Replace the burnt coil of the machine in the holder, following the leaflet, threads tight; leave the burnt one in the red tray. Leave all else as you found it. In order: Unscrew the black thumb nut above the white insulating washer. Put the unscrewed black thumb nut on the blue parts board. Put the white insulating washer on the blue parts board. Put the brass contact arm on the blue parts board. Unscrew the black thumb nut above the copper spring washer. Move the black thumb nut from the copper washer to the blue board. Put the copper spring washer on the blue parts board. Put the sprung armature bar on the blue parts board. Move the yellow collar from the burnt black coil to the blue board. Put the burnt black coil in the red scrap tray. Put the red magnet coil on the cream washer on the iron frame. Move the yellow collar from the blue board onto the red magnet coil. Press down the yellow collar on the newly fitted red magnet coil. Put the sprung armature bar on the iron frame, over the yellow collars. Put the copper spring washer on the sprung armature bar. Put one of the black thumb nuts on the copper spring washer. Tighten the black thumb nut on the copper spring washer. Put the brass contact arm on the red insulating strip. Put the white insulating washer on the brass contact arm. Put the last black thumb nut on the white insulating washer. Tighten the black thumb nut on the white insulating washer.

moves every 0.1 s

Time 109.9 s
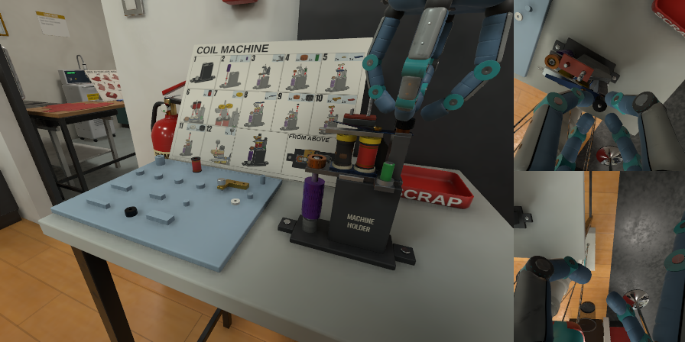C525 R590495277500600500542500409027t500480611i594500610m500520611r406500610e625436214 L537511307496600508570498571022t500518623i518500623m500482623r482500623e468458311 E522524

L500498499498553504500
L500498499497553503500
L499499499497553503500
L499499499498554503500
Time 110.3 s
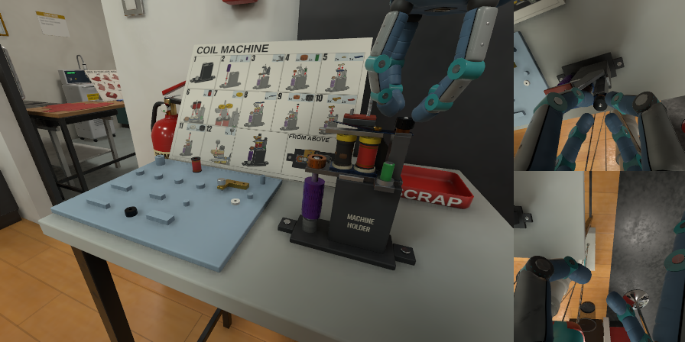C525 R590495277500600500542500409027t500480611i594500610m500520611r406500610e625436214 L537511307496600507600504499022t500518623i518500623m500482623r482500623e468460312 E522524

L500499499498554503500
L500499499498553504500
L499498499498553504500
L499498499498553503500
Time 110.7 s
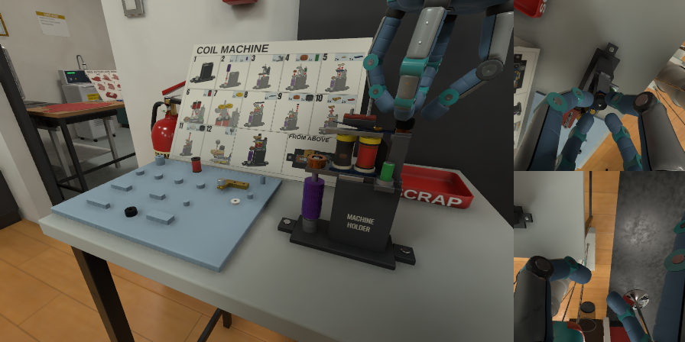C525 R590495277500600500542500409027t500480611i594500610m500520611r406500610e625436214 L537511307495600507568509427022t500518623i518500623m500482623r482500623e468462312 E522524

L500498499498553503500
L500499499498553503500
L500499499498553504500
L499499500498553504500
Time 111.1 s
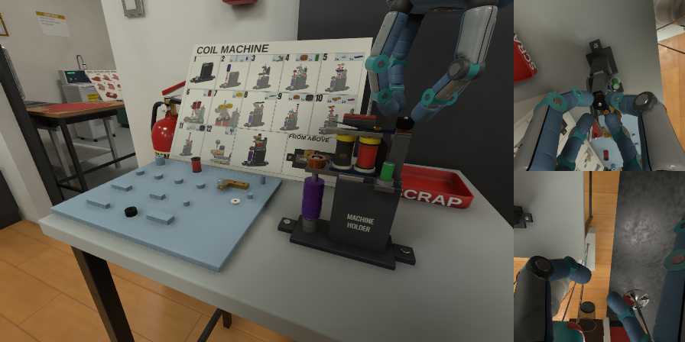C525 R590495277500600500542500409027t500480611i594500610m500520611r406500610e625436214 L537511307495600508495508400022t500518623i518500623m500482623r482500623e468463312 E522524

L499499499497553503500
L499498499497553503500
L500498499498553504500
L500499499498553504500
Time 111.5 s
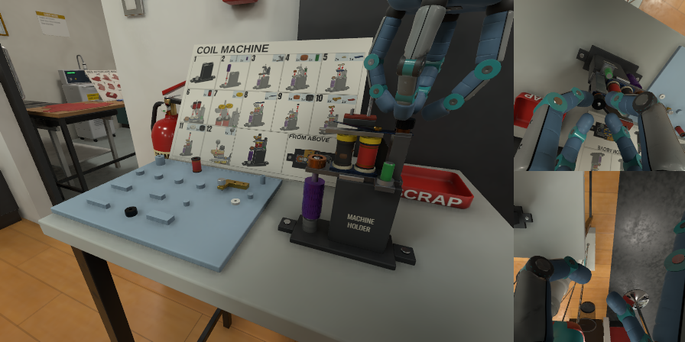C525 R590495277500600500542500409027t500480611i594500610m500520611r406500610e625436214 L537511307495600507425501434022t500518623i518500623m500482623r482500623e468464312 E522524

L500499499498553503500
L500500500498553503500
L499502499498550503500
L500505499499532502500
